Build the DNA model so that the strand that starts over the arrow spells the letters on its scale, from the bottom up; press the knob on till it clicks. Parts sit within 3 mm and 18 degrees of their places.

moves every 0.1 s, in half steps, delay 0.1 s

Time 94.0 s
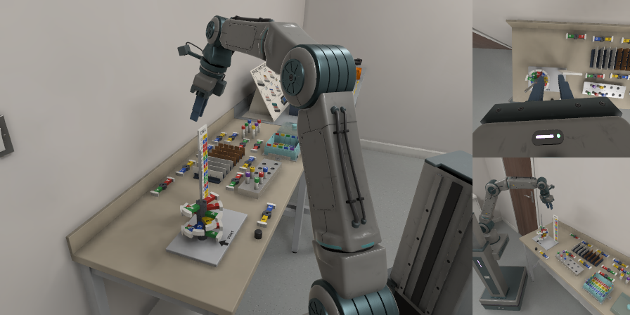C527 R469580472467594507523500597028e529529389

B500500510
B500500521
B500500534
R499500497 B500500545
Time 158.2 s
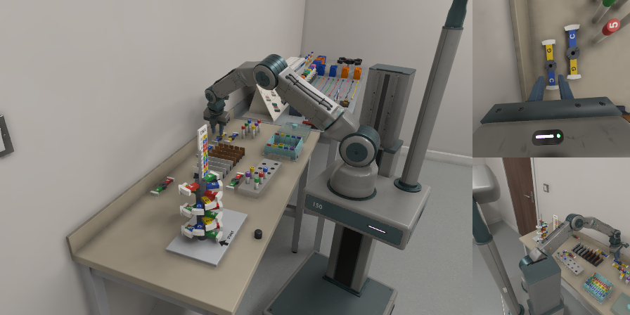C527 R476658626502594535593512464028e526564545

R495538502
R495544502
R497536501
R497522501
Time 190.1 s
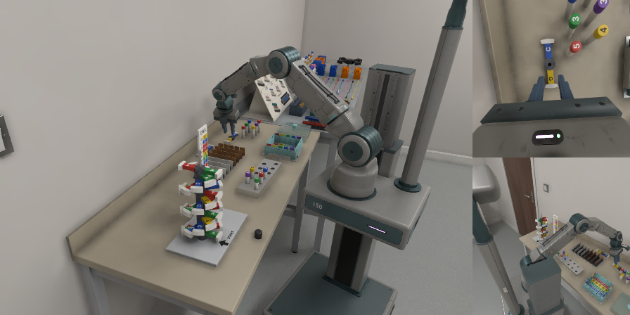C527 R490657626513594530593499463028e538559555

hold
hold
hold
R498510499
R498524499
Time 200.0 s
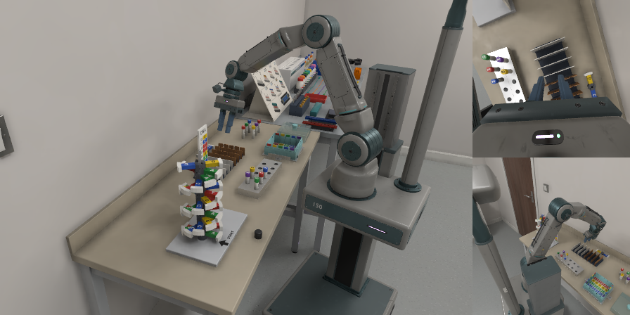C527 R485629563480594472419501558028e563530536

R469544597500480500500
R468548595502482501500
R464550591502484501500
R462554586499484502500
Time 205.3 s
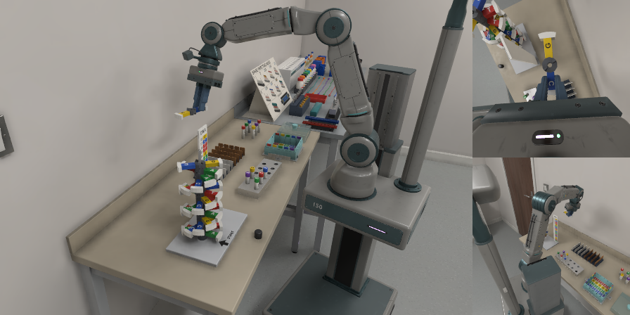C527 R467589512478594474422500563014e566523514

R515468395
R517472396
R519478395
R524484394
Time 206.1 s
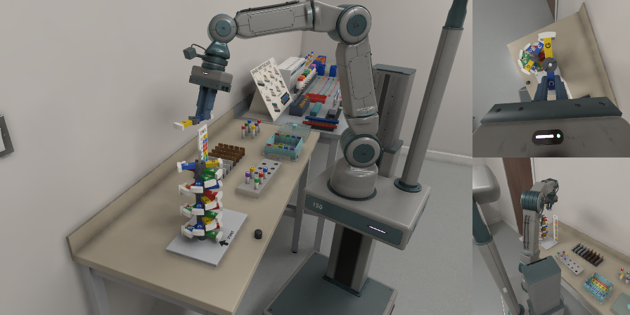C527 R475580468479594473422500563014e573521504

R518546449
R510538478
R504522495
hold
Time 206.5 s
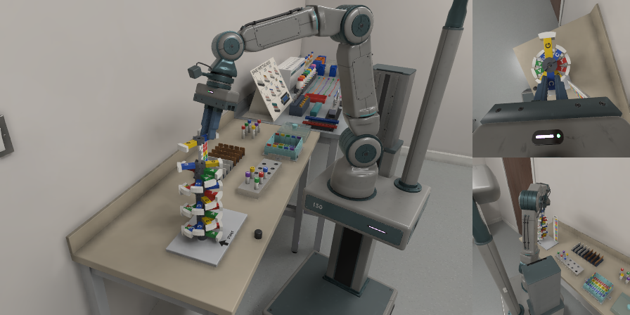C527 R479589456479594473422500563014e573521501

R500500500
hold
R499502502
R500510500500502500500
R500516500
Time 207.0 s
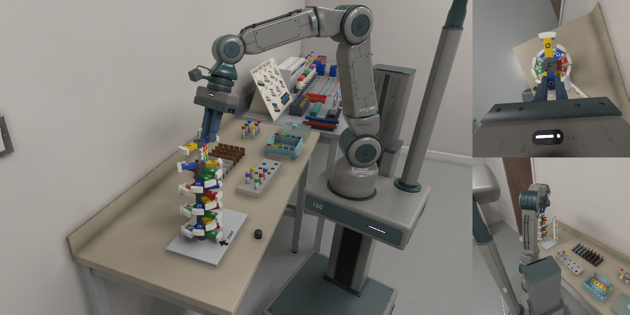C527 R479590456479594473422501563014e573521501

R500520500
R500520500
R500532500
R500542500
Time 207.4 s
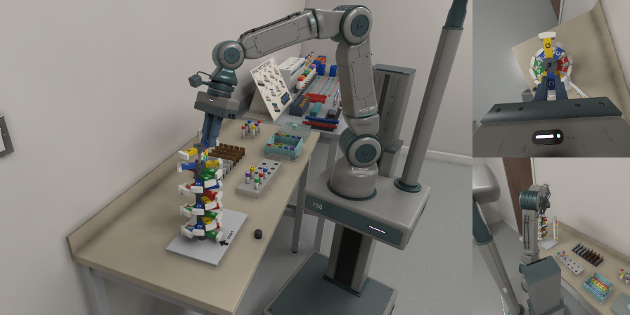C527 R479594456479594473423501564014e573521501

R500540500
R500526500
R500512500
hold
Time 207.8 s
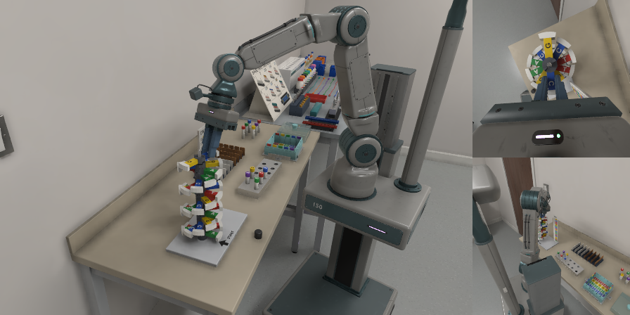C527 R479601456479594473423501564014e571521501

hold
R500500500500500500514
hold
hold
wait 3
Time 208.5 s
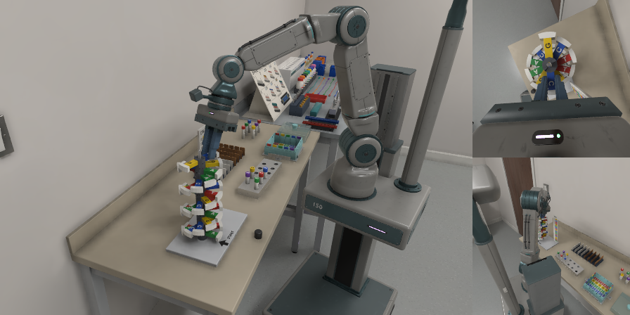C527 R479602456479594473423501564025e571521501

R502498501500500500514
R505484504
R509470511
R518464521
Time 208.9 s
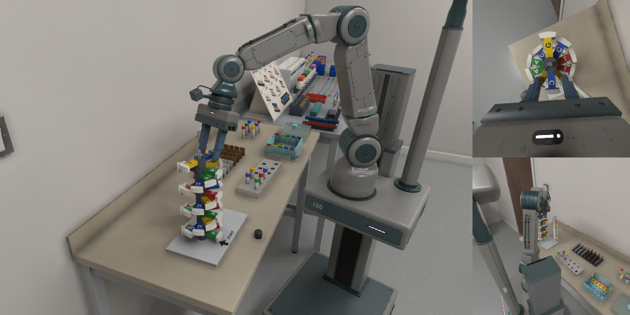C527 R480601456479594473423501564042e572521501

R534474531503500499500
R554508540506498496500
R569544540509498492500
R571572528512498489500
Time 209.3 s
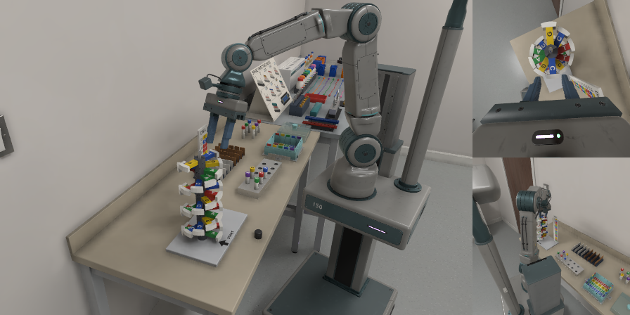C527 R487597462480595475423500563042e580519502

R567586515512498489500
R559596501512498489500
R553600493514498490500
R548602485514498490500
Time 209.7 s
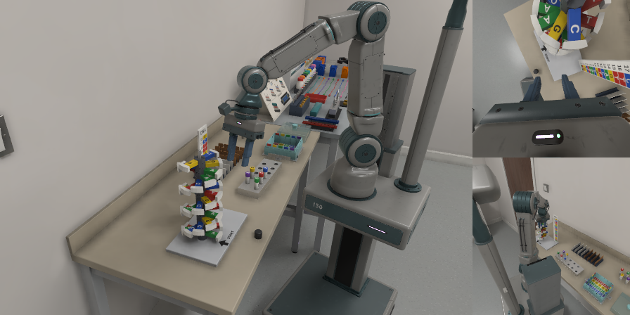C527 R501614466487598482422501562042e584519501

R543602479514498490500e445512494
R540600476514496490500
R534600474512498489500
R532600469511498491500
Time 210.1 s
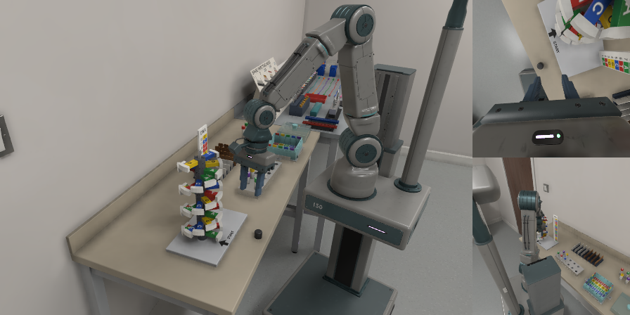C527 R510636462494600493421500561042e573521500

R527594469511498493500
R518572479506498496500
R509548486503500497500
R504522495
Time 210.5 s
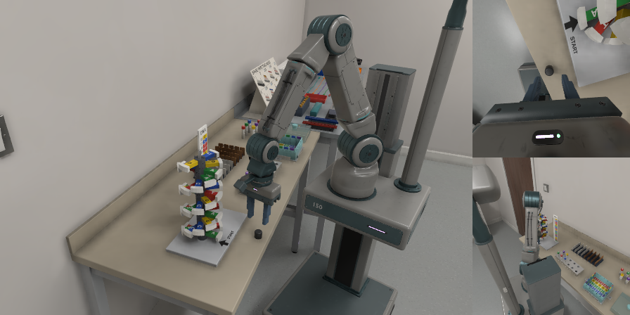C527 R516655456500600500420500560042e558527492

R501506498
hold
hold
R500512500
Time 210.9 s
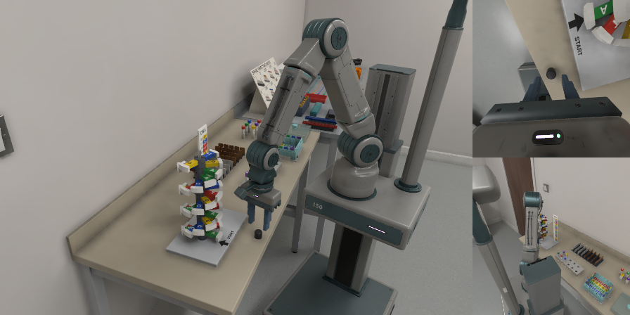C527 R517657456501600500420500560042e555529491

R500524500
R500538500
R500544500
R500536500
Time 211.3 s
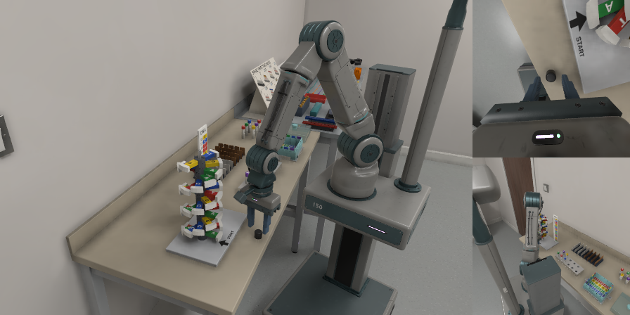C527 R516662456501600500420501560042e552531489

R500522500
R500508500
hold
hold
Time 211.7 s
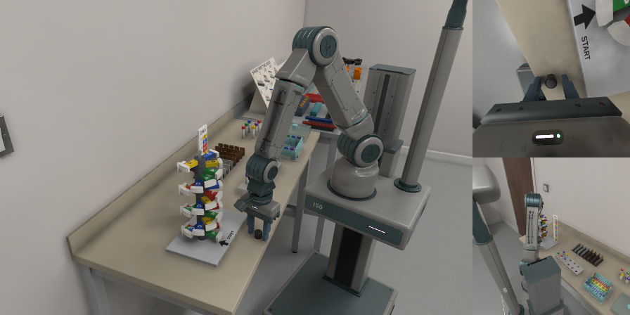C527 R517667456501600500420501560042e548533487

R500500500500500500460
R500500500500500500460
R500500500500500500460
R500500500500500500490
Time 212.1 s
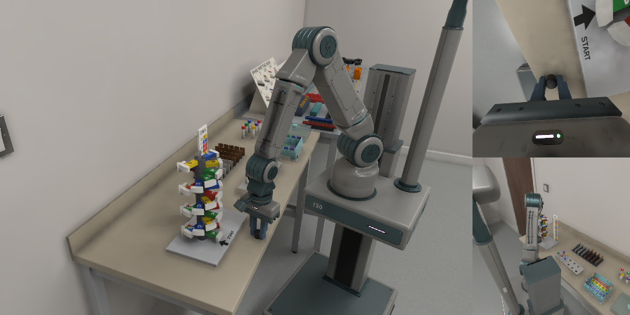C527 R517667456501600500420501560023e548533487

R500490500500500500490
R500476500500500500490
R499450502
R497422501
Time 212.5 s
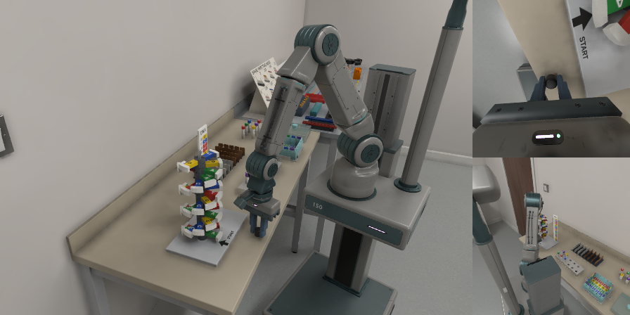C527 R517664456501600500420501560023e550532488

R494402504
R494396506
R489394509
R483394511
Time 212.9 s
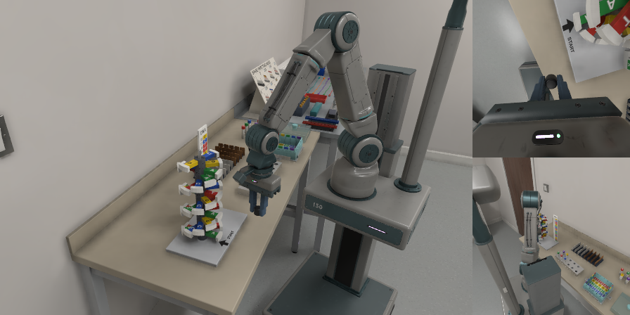C527 R515644457500600500420500560023e563525494

R479394512
R476396513
R472398514
R465400515
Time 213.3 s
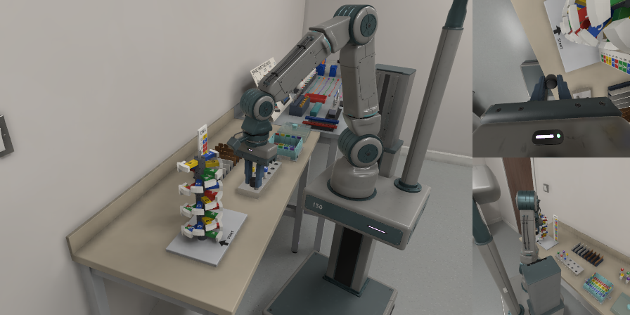C527 R511621459501600500420500560023e575520498

R459402514
R453404513500500500500
R446408509
R438414502
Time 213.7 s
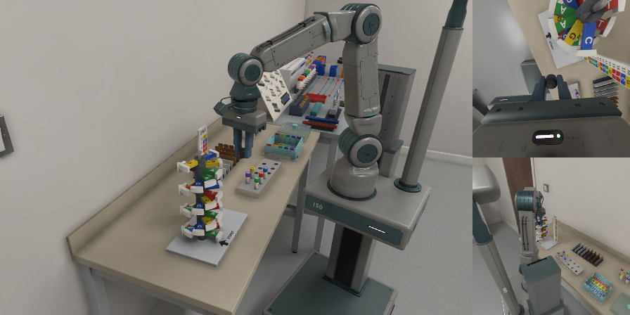C527 R502600462501600500420501560023e578520499

R427426492
R416440480e420526494
R413466464e407534487
R416496448
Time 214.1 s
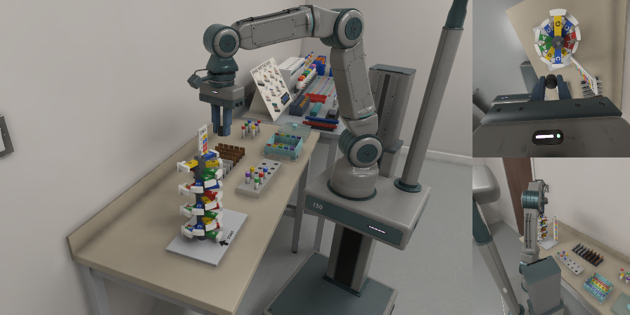C527 R486585459501600500420501560023e567523498

R436520446
R462530462
R485524482
R496512494
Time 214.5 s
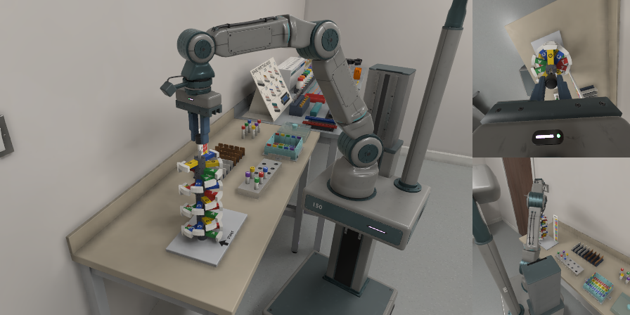C527 R475589451501600500420501560023e551530494

hold
hold
R500500500
R500504500
R500508500
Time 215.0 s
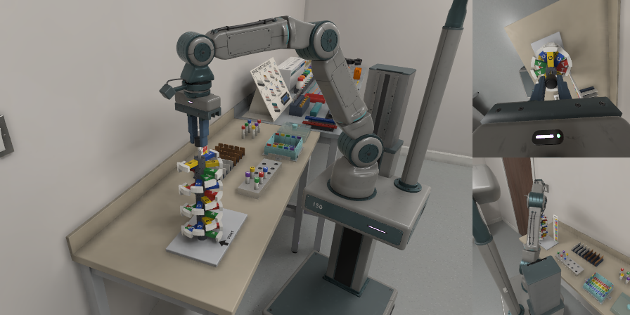C527 R474590450501600500420501560023e551531493

R502510501
R500510500
R500510500
R500512500
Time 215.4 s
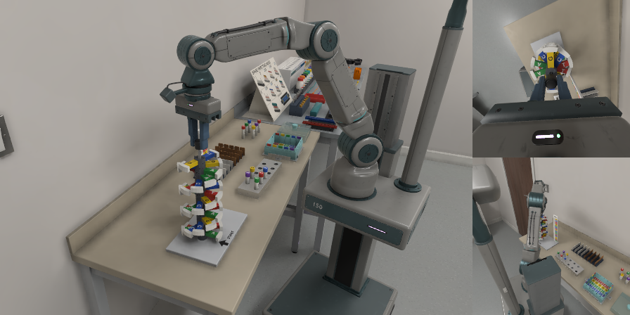C527 R474592450501600500420501560023e551531493

R500510500
R500510500
R500512500
R500512500
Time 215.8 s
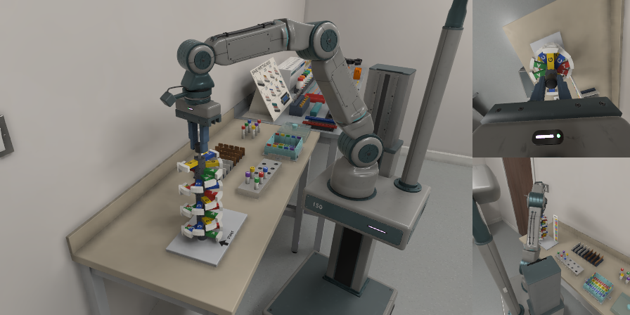C527 R474594450501600500420501560023e550531493

R500510500
R500510500
R500510500
R500512500
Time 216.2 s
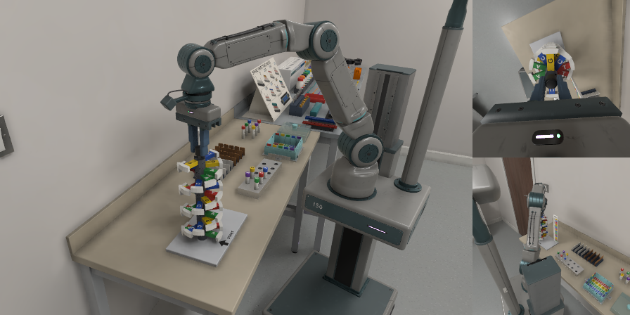C527 R474596450501600500420501560023e550531493

R500518500
R500522500
R500526500
hold
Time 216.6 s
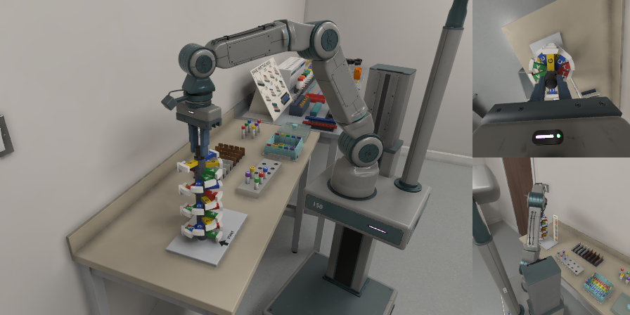C527 R475596450500600500420500560023e551531494

hold
hold
R500514500
R500506500
R500502500
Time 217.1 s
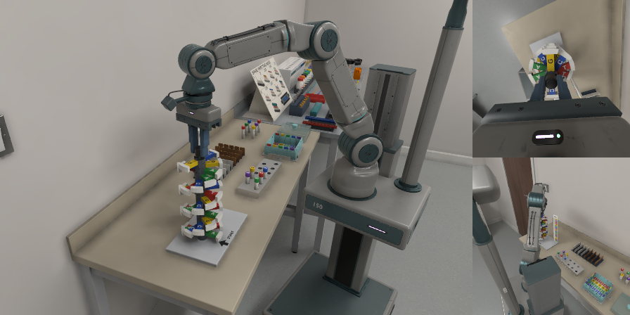C527 R474596450500600500420500560023e550531493

R500498500
hold
hold
R500498500500500500519
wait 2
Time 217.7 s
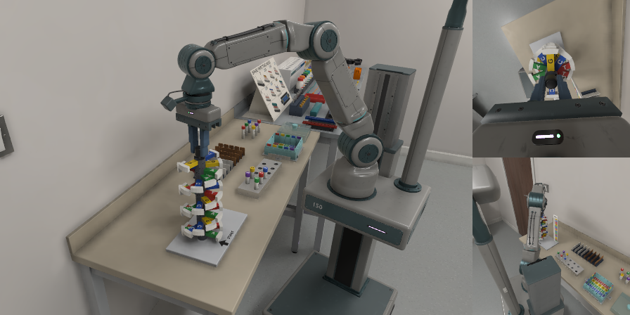C527 R474596450500600500420500560031e551531493

hold
R500492500
R500478500
R506464502
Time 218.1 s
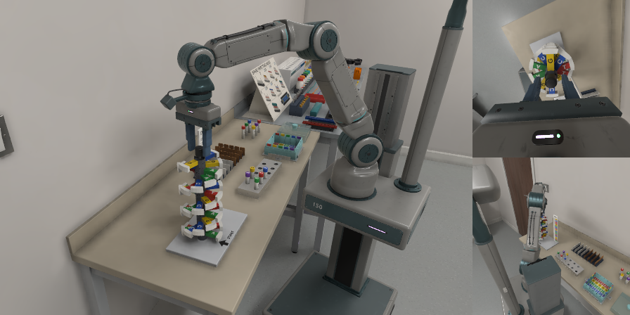C527 R474595450500600500420500560042e551531493

R513454505
R532448511
R559450520
R580456525
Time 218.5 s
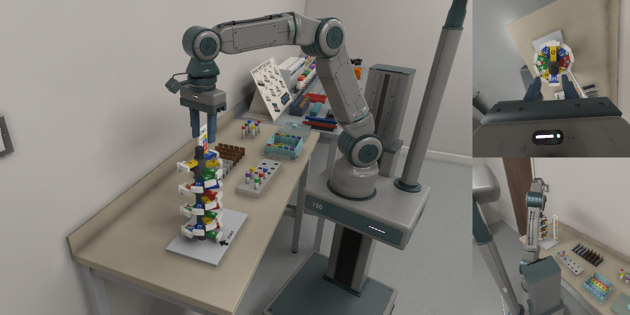C527 R479585452500600500420500560042e554529494

R588464528
R576478524
R555490519
R530496510
